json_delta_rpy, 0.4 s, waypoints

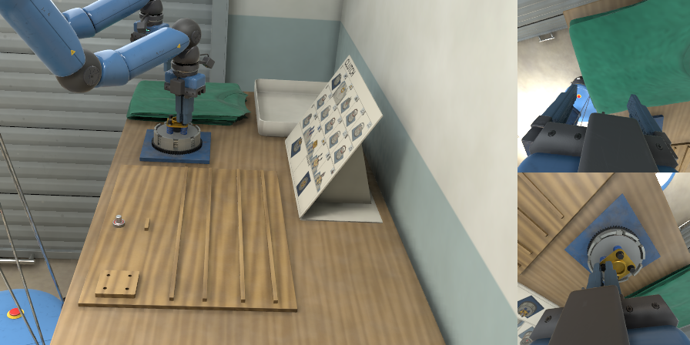R 548 14 99, 0 0 -100, -63 77 0, 9. L 553 352 137, 0 0 -100, 72 -70 0, 94. Base. Camera 43 -1519 777, 38 80 -46, 91 -40 7

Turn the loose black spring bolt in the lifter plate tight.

{"right": {"position": {"x": 0.3, "y": -0.2, "z": 0.3}, "rotation": {"roll": 0.0, "pitch": 0.0, "yaw": 11.7}, "grip": 0.26}, "left": {"position": {"x": 0.5, "y": -1.0, "z": -0.6}, "rotation": {"roll": -0.4, "pitch": -0.3, "yaw": -0.1}}, "base": {"forward": -0.4, "left": 0.7, "turn_left": 0.0}}
